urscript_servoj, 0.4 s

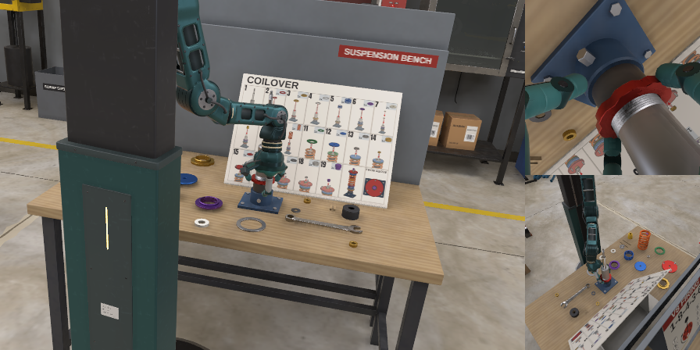R joints 34 9 72 -9 -85 -60, 408 -169 81, 45 22 -87, 78 39 50, 73, tips 0 -34 150, 44 25 152, -44 25 153. Torso joints 811. Base. Camera -982 -560 692, 89 26 -37, 31 -95 9
servoj([0.6011, 0.1531, 1.2546, -0.1572, -1.4918, -1.0392])
rq_move(128)
set_thumb([0.000, -0.034, 0.150])
set_index([0.044, 0.025, 0.152])
set_middle([-0.044, 0.025, 0.153])
set_torso([0.811])
set_base([0.000, 0.000, 0.0000])

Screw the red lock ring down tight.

servoj([0.4607, 0.0534, 1.3801, -0.0312, -1.6054, -0.1789])
rq_move(153)
set_thumb([0.000, -0.033, 0.150])
set_index([0.028, 0.016, 0.150])
set_middle([-0.027, 0.015, 0.150])
